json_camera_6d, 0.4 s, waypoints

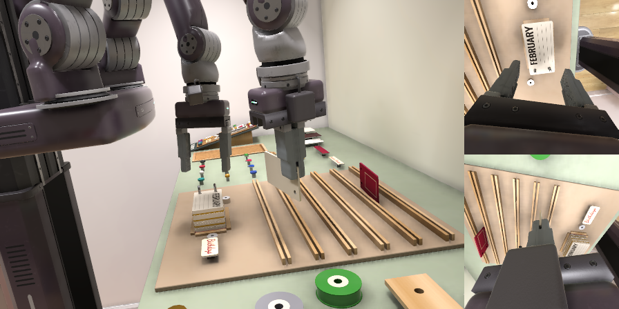R 89 21 528, 14 94 30, -91 24 -33, 2. L -51 20 698, 4 99 12, -97 1 23, 70. Base. Camera 292, -12 -96 -23
{"right": {"position": [0.089, 0.021, 0.528], "rotation": [0.385, 0.225, -0.895, -0.912, 0.238, -0.333], "gripper": 0.002}, "left": {"position": [-0.051, 0.020, 0.698], "rotation": [-0.229, 0.128, -0.965, -0.972, 0.013, 0.233], "gripper": 0.070}, "base": [0.000, 0.000, 0.000]}

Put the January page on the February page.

{"right": {"position": [0.065, 0.006, 0.597], "rotation": [0.724, 0.248, -0.643, -0.672, 0.462, -0.578], "gripper": 0.000}, "left": {"position": [-0.048, -0.004, 0.729], "rotation": [-0.599, -0.071, -0.798, -0.801, 0.028, 0.599], "gripper": 0.070}, "base": [0.000, 0.000, 0.000]}
